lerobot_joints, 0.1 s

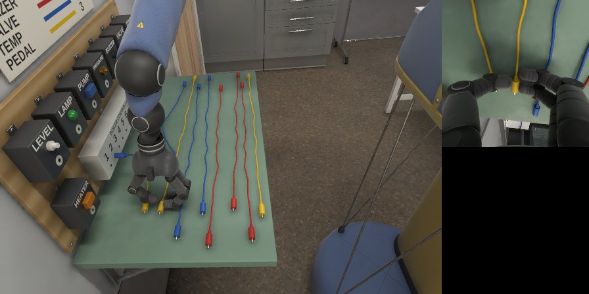R joints 99 9 -127 94 -47 2 -5, 766 75 806, 8 11 -99, -100 2 -8, 12, tips 0 -17 155, 15 17 158, -15 17 158. Torso joints 735. Base. Camera 534 523 1410, 10 -73 -67, -99 -4 -9
{"j1.pos": 99.3, "j2.pos": 9.4, "j3.pos": -127.3, "j4.pos": 94.3, "j5.pos": -46.8, "j6.pos": 2.4, "j7.pos": -4.6, "grip.pos": 8, "thumb_x.pos": 0.0, "thumb_y.pos": -17.4, "thumb_z.pos": 154.9, "index_x.pos": 15.2, "index_y.pos": 16.8, "index_z.pos": 157.5, "middle_x.pos": -15.2, "middle_y.pos": 16.6, "middle_z.pos": 157.6, "t1.pos": 735.4, "forward.pos": 0.0, "left.pos": 0.0, "turn_left.pos": 0.0}

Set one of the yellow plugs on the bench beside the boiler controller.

{"j1.pos": 99.0, "j2.pos": 9.3, "j3.pos": -127.3, "j4.pos": 93.7, "j5.pos": -46.8, "j6.pos": 3.1, "j7.pos": -4.9, "grip.pos": 0, "thumb_x.pos": 0.0, "thumb_y.pos": -10.4, "thumb_z.pos": 152.9, "index_x.pos": 15.2, "index_y.pos": 11.5, "index_z.pos": 155.4, "middle_x.pos": -15.2, "middle_y.pos": 9.6, "middle_z.pos": 155.7, "t1.pos": 735.0, "forward.pos": 0.0, "left.pos": 0.0, "turn_left.pos": 0.0}
